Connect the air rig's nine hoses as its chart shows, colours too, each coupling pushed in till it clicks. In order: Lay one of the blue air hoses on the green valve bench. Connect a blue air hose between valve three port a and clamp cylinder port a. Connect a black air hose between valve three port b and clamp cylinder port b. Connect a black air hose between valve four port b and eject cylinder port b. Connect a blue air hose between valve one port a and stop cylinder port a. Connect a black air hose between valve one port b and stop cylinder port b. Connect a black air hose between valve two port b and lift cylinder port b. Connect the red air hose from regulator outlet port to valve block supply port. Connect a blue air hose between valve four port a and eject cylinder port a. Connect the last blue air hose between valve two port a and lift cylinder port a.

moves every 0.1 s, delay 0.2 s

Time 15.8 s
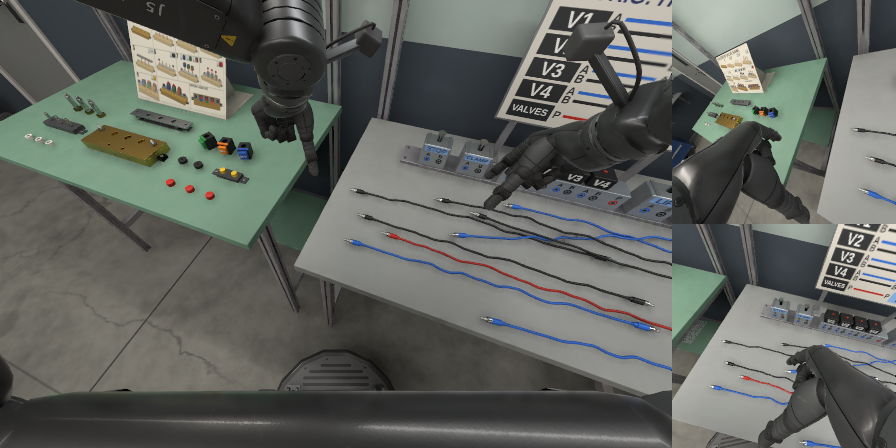C555 R564575321457590494547528584072t515488623i516605624m506544574r490540566l478539560e632537252 L483573344507600494545491411072t515512623i516395624m506456574r490460566l478461560e428488289 E500554

R517500496502496484500e499493497
R515499497501497486500e500495498
R514498497501498488500e499495498
R511497498501498490500e499495498
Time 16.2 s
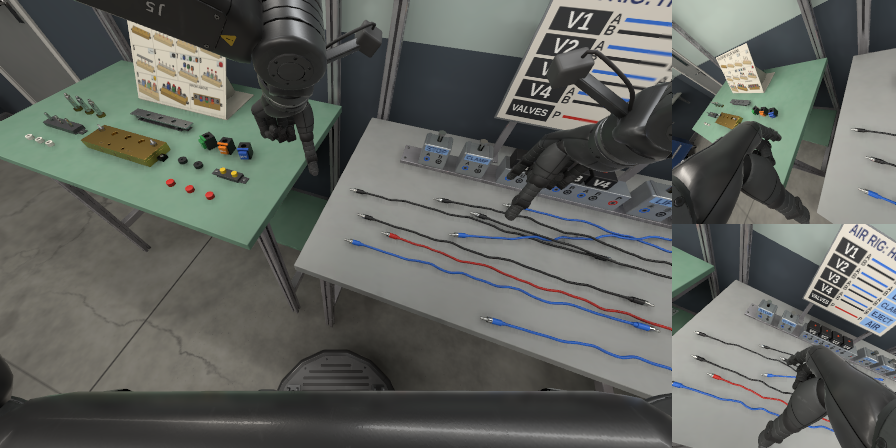C555 R572576320479597494547516587072t515488623i516605624m506544574r490540566l478539560e632534251 L483573344507600494545491411072t515512623i516395624m506456574r490460566l478461560e428488289 E500554

R509497498501498491500e499495498
R506498498500499493500
R504498498500500496500
R502499499500500498500
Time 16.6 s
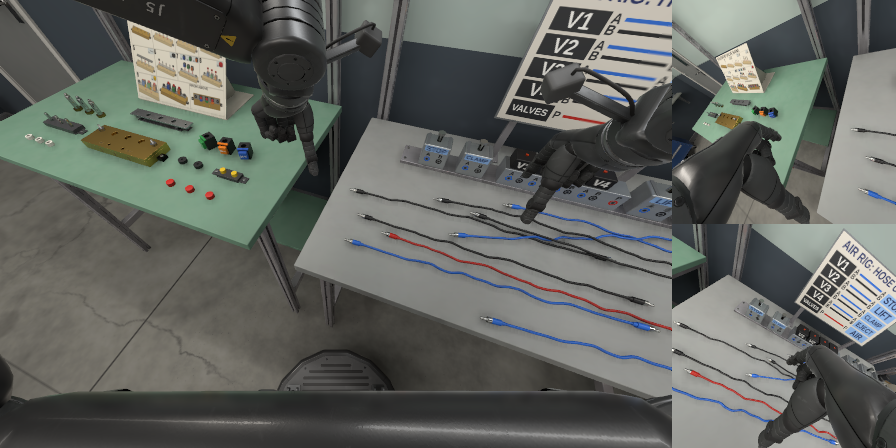C555 R577576319491599495546509588072t515488623i516605624m506544574r490540566l478539560e632532250 L483573344507600494545491411072t515512623i516395624m506456574r490460566l478461560e428488290 E500554

hold
R499499500
hold
hold
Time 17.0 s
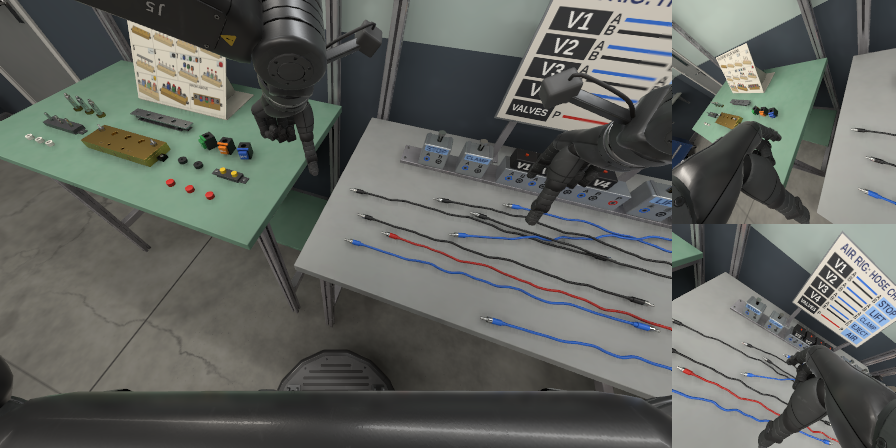C555 R578576319492600495546508588072t515488623i516605624m506544574r490540566l478539560e632532250 L483573344507600494545491411072t515512623i516395624m506456574r490460566l478461560e428488289 E500554

hold
hold
hold
R498498499
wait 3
R494507501500504501500t500504501i500496501 L489508494499496499500t500496501i500504501e486509507
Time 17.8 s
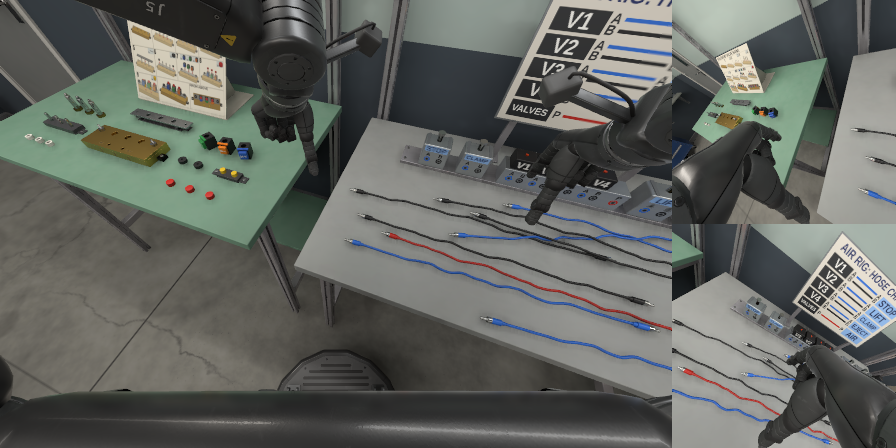C555 R578575319492600495547509588072t515488623i516605624m506544574r490540566l478539560e632532251 L483573344507600494545491411072t515512623i516395624m506456574r490460566l478461560e428488289 E500554

R488515502499509501500t500510501i499491501e495493517 L478516488499492498500t500490501i500509501e476515509
R482524503498513502500t500511501i500489501e492493527 L467526483498487497500t500489501i500511501e466521511
R479527503498515503500t500512500i500487497e489494531 L463529482498485497500t500488500i499513497e468520507
R480530503498516503500t500510495i500487490 L462532480498484497500t500490495i499513489e466525508
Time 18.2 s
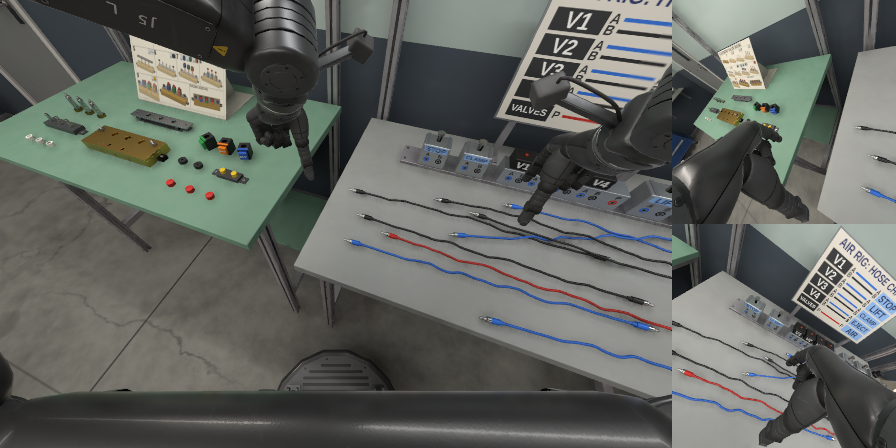C555 R575579319491599494553510584062t515494624i515599625m506544574r490540566l478539560e630529257 L478577341509599494551490414062t515506624i516402625m506456574r490460566l478461560e419492292 E500554

R481531503498517503500t500512488i501486483 L463533479498484497500t500488488i501514483e464530508
R482533503498517503500t501512483i501489486 L464535479498484497500t500488483i501511486e460539509
R481534502499517503500t501510486i501490492 L463536480499483497500t501490487i502510493e460542507
R481535502500517503500t501511492i501490498e482509537 L464538481499483497500t501489492i501510498e462545504
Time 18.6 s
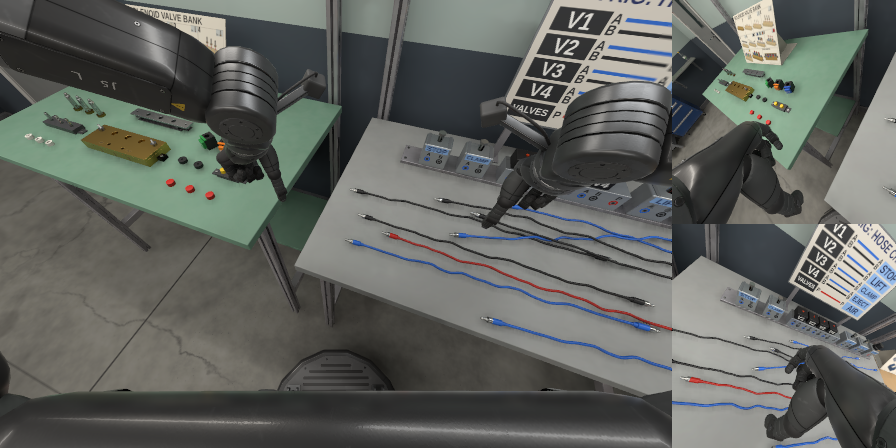C555 R568591321485599494569514571037t516510617i516580612m506544574r490540566l478539560e624526269 L464590333515599494567485427037t516490617i516420612m506456574r490460566l478461560e406504295 E500554

R481535502500517503500t500510498i501489500e483516536 L465538481500483497500t501490497i501511499e467542501
R483537502500517503500t501512500i501495500e482519534 L468540482500483498500t501489499i500505500e470544500
R484537502500517503500i501495500e480515532 L470539482500484498500t501492500i501505500e470544496
R487536502501515503500t500501498i501495497m500500499r500500499l501500499e480515528 L474537485500485498500t500500499i501505498m500500499r500500499l501500499e476544495
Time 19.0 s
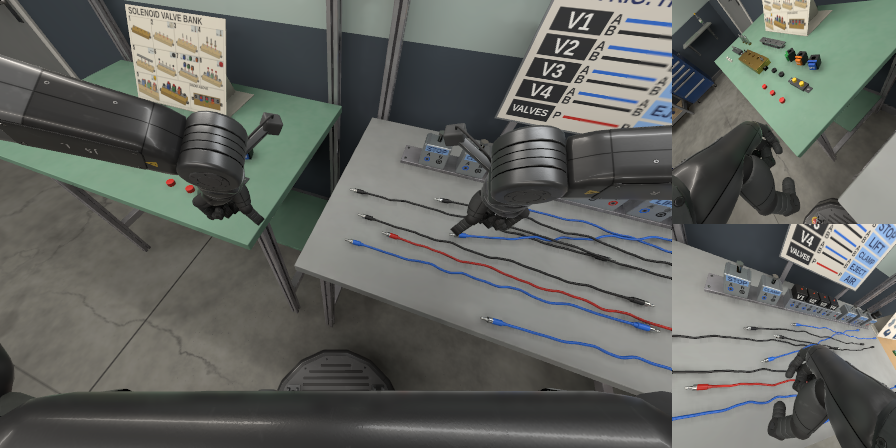C555 R561605322481598497583518553018t517523607i517568608m506544574r490540566l478539560e618530284 L451604326520598497581482444018t517477606i517432608m506456574r490460566l478461560e393521296 E500554

R489531501501513502500t499493500i500498500m501500500r500499500l501500500 L478533487500487498500t499506500i500502500m501500500r500499500l501500500e479538493
R493519500501508501500t500498500m500500501 L487520492500492499500t500502500i500501500m500500501e487524495
Rt500502500m500500501r500500501 L495508495t500498500m500500501r500500501
R500500499500501500500t501504500
